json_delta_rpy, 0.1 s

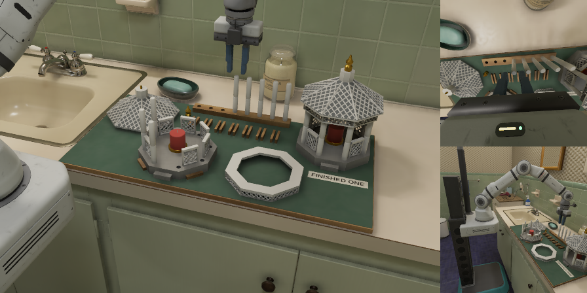R 646 -263 957, 0 0 -100, 5 -100 0, 25. Base. Camera -342 -560 1413, 78 27 -56, 34 -94 2

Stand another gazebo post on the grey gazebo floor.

{"arm": {"position": {"x": 0.1, "y": 0.0, "z": -8.1}}}
